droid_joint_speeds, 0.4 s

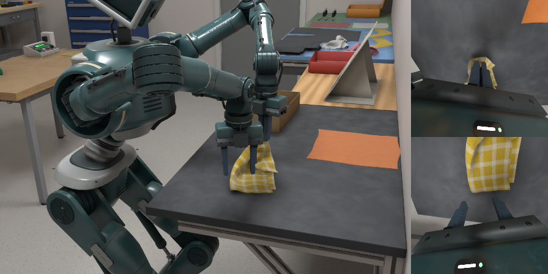R joints 117 27 -117 117 -73 69 146, 372 -83 850, 0 -1 -100, 91 42 0, 57. L joints 124 30 -123 115 113 -66 145, 389 110 868, -1 -1 -100, 96 -28 0, 3. Torso joints 268. Base. Camera 683 -1078 1358, -35 86 -37, 93 36 -4

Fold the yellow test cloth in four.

[0.01, -0.07, -0.01, 0.04, 0.01, -0.07, 0.47, 0.51, 0.00, 0.00, 0.00, 0.00, 0.00, 0.00, 0.00, 0.96, 0.000, 0.000, 0.000, 0.000]
